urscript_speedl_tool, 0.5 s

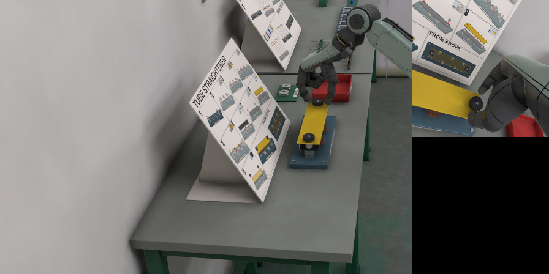R 221 811 1744, -2 100 0, -87 -1 49, 25, tips 19 26 149, 20 87 150, 8 52 90, -13 49 80. Base. Camera 1749, -5 46 89, 99 11 0

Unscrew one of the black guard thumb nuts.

speedl(in_tool([0.000, 0.001, 0.005, 0.00, 0.00, 0.00]), a=5)
rq_move(255)
set_thumb([0.002, 0.029, -0.004])
set_index([0.004, -0.030, -0.004])
set_middle([0.001, 0.000, -0.005])
set_ring([0.000, 0.000, -0.007])
set_base([0.000, 0.000, 0.000])
